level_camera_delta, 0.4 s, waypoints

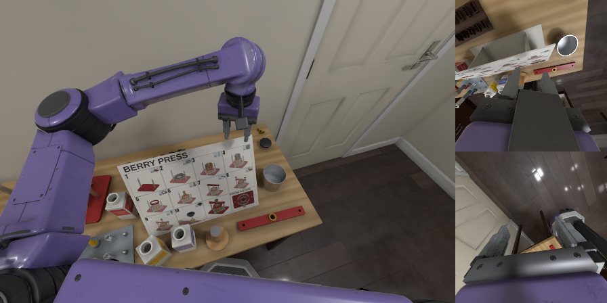R 705 368 260, 0 100 0, -15 0 -99, 94. L 26 396 344, -1 100 0, 98 1 -18, 45. Base. Head 6 54. Camera 722, 0 81 58, 100 0 0

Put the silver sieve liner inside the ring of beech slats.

R500500500500500500500 L622552506500522499500 B500500500
